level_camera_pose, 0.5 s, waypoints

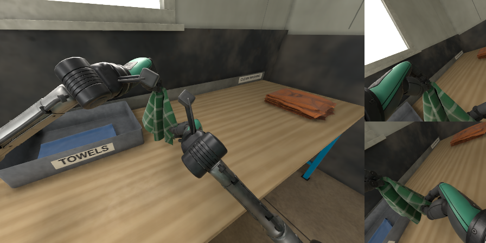R -28 262 374, -69 43 59, 68 10 72, 0, tips 14 40 123, 18 55 125, 5 56 125, -13 50 122, -28 52 110. L -74 139 419, 30 72 62, -10 67 -73, 0, tips 17 -40 125, 20 -54 127, 4 -49 126, -13 -47 122, -27 -49 109. Base. Head 0 20. Camera 444, 0 53 85, 100 0 0
R493566343431543559568510572000t500500500i500500500m500500500r500500500l500500500 L482535355530572562490567427000t500500500i500500500m500500500r500500500l500500500 B500500500 E500500

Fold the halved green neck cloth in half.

R496565344434548557565499576000t506533482i502480491m500489495 Lt500480492i500516494m500505498
